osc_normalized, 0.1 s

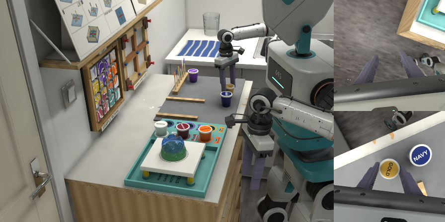R 181 -477 66, -6 8 -100, 84 54 0, 59. L 383 359 176, 10 0 -100, 0 -100 0, 64. Base. Camera 758 1278 953, -13 -87 -48, -98 18 -6

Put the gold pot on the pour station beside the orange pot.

[0.000, 0.000, 0.000, 0.000, 0.000, 0.000, 0.20, 0.000, 0.000, 0.000, 0.000, 0.000, 0.000, 0.00, 0.000, 0.000, 0.000]
